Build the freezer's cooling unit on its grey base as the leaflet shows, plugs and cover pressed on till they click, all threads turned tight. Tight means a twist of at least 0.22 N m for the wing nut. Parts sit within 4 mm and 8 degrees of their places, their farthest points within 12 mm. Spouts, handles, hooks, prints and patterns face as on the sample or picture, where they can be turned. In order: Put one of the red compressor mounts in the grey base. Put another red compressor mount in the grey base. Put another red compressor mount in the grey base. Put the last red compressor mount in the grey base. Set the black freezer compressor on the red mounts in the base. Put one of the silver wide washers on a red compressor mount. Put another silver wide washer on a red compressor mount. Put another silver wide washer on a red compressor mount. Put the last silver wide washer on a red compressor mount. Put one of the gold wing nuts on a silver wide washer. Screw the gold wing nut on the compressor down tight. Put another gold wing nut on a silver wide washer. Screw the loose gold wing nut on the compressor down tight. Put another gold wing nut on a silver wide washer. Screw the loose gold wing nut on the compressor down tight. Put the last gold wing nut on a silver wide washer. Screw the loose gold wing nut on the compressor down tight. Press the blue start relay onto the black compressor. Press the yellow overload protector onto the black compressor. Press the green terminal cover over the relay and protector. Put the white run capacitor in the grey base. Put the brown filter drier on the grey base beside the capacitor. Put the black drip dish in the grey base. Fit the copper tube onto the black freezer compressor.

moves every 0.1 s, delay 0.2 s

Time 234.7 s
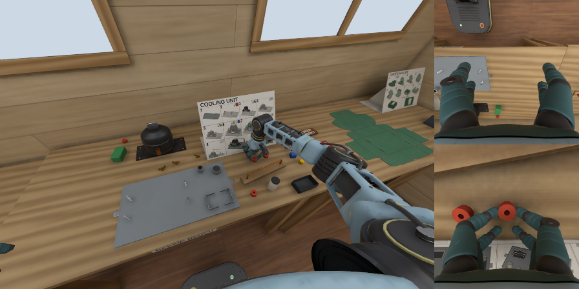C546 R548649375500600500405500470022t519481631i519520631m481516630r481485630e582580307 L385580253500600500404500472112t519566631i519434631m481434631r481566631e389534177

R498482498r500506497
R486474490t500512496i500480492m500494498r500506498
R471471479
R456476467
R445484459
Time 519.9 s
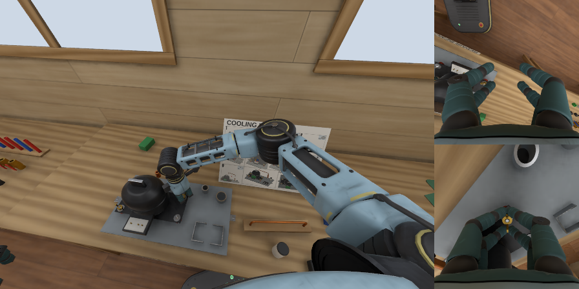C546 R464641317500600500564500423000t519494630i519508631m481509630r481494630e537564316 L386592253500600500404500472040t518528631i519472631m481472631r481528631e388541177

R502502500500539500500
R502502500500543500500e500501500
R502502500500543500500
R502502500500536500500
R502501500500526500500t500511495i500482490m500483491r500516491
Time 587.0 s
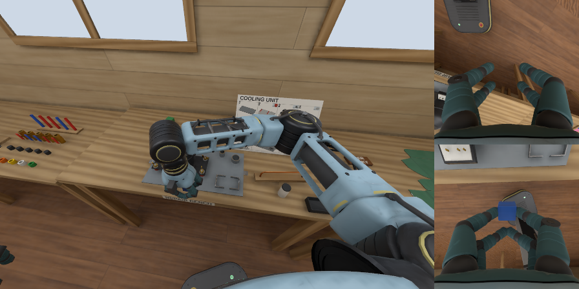C546 R474605303500600503599500484021t519482630i519520630m481506626r481495626e549559319 L387592253500600500404500472040t518528631i519472631m481472631r481528631e388540176

B503501500
B512504500
Rt500523490i501463479m500479487 B526508501
Rt500522490i501465480m500480488r500519488 B538512501
Rt501521491i501466481m500482489r500518489 B547514501
Rt500520492i501467483m500482490r500517491 B551516501
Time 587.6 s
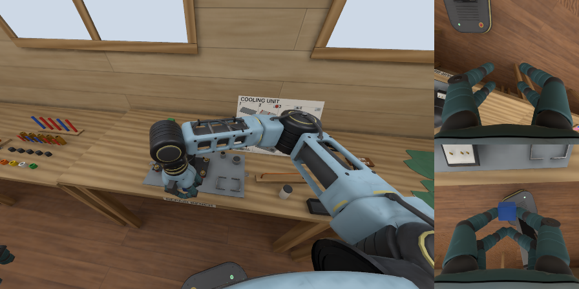C545 R474605304500600504599501484021t518482630i519520630m481506626r481496626e546559323 L386591253500600501404500471040t518528631i519472631m481472631r481528631e385541180

Ri501467483m500483490r500516491 B551516501
R502499498500500500500i501468484 B546514501
R503498496t500519492i501469484m500484491r500515491 B537511501
Rt501518493i501470485m500486492r500514492 B525508501
Rt501517494i501471486m500487493r500513493 B512504500
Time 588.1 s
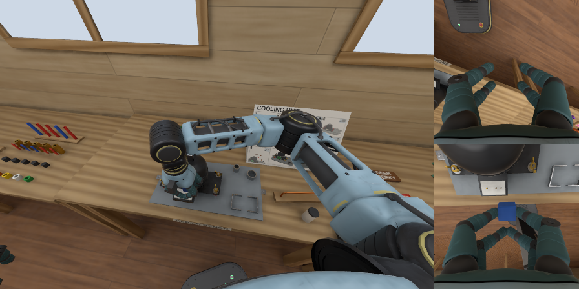C546 R475605302500600502599500484022t518482630i519520630m481506626r481495626e549559319 L387592252500600500404500472040t518528631i519472631m481472631r481528631e388540176

Ri501471487
Rt500517494i501472487r500512493
Ri501473487m500487493
Rt499516494i501474488m500488494r500511494
Ri501474488m500489494
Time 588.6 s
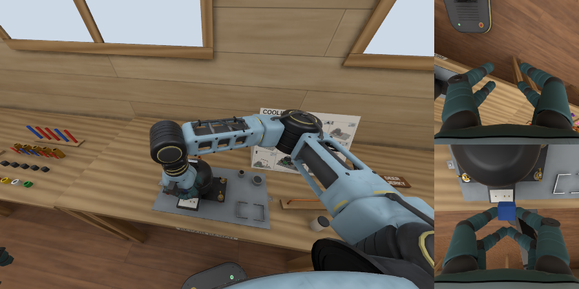C546 R475605302500600503599500484022t519481630i519519630m481506627r481495626e549559319 L387592252500600500404500471040t518528631i519472631m481472631r481528631e389540175

Ri501475489r500510495
Ri501475489
Rt501515495i501475489m500489495
Ri501475489m500490495
Ri501475489r500509495
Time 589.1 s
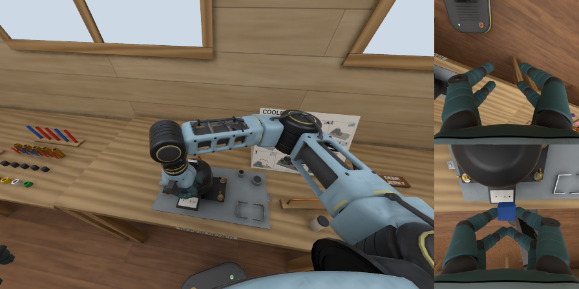C546 R475605303500600503599500484022t518481630i519519630m481506627r481495626e549559318 L387592253500600500404500472040t518528631i519472631m481472631r481528631e388540176

Rt500515495i501476490
Rt500514495i501477490m500491495r500508496
R502503499i501477490
R503509499i501478491m500492496
R503521499i501478491r500507496
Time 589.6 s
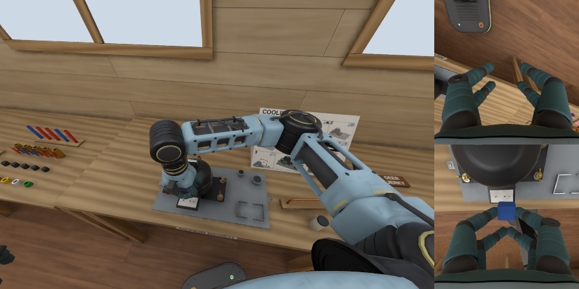C546 R474605303500600503599500484022t519481631i519519630m481506627r481495626e549559319 L387592253500600500404500472040t518528631i519472631m481472631r481528631e388540176

R503537499i501478491
R502546500i501478491
R502547499i501478491r500508496
R501539499i502477491m500491496
R502528499t500515495i502477491
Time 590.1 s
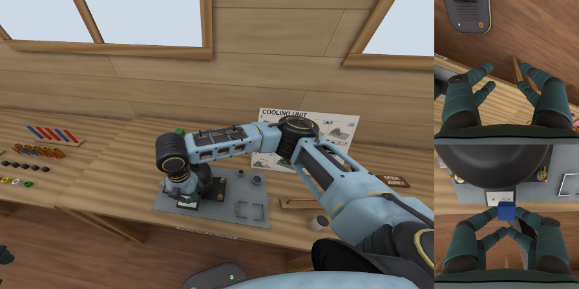C546 R475616303500600503599500484022t519481631i519519630m481506627r481495626e549564318 L387592253500600500404500472040t518528631i519472631m481472631r481528631e388540176

R501517499i502477490
R502508499t500514495i502477490
R501503499i502478491m500492496
Rt500513496i502479491m500493496r500507497
Ri502479492r500506497
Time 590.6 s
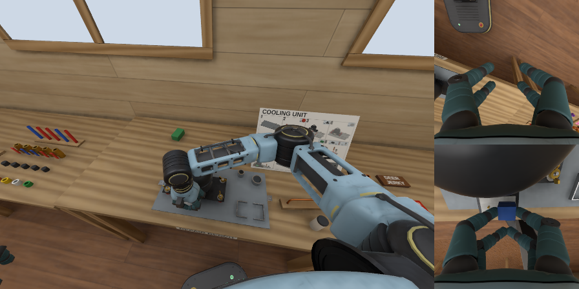C546 R475628303500600503599500484022t519481631i519520630m481506627r481495627e550569317 L387592253500600500404500472040t518528631i519472631m481472631r481528631e388540176

Rt500512496i502479492m500494497
Ri502480492
Ri502481492m500495497r500505497
Ri502481493m500495498r500505498
Rt500511496i502481493
Rt500512496i502480492m500494497
Ri502480492
Ri502481492m500495497
Ri502481493
Rt499511497i502481493m500495498r500504498
Ri503481493
R503500500t500512496i503481493r500505498
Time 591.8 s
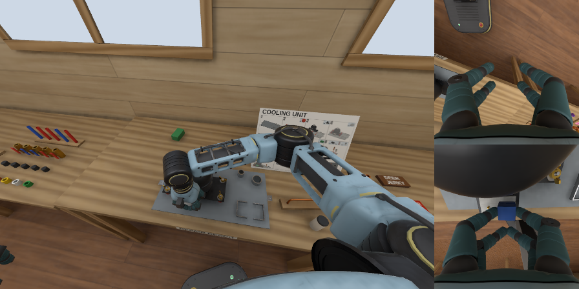C546 R475628303500600503599500484023t519481631i519520631m481507627r481494627e550569317 L387592253500600500404500472040t518528631i519472631m481472631r481528631e388540176

Rt500511496i503482493m500496498r500504498
Rt500510497i503484494m500497499r500502499
Ri503484494m500498499
Rt500509497i503485494
Ri503485495r500502499
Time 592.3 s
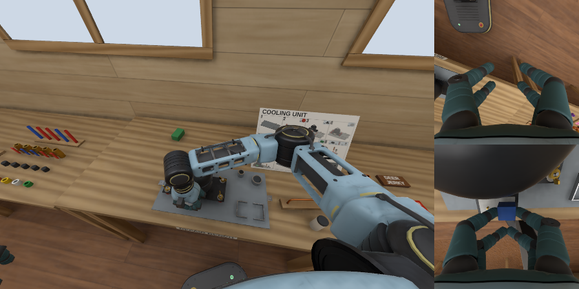C546 R475628303500600503599500484023t518481631i519520631m481507627r481494627e550569317 L387592253500600500404500472040t518528631i519472631m481472631r481528631e388540176

Ri503485495m500498499r500501499
Ri503485495r500502499
Rt500510497i503484494m500497499
Ri503483494r500503499
Rt500511496i502483493m500496498
Rt500510497i502483494
Ri502484494m500497499
Ri502484494
Ri502484494
R500500498501499500500i502484495m500498499r500502499
R498500498t500509497i502485495
R498500498502499500500i502485495
R499501499i502485495m500499499r500501499
R501502499i502485495
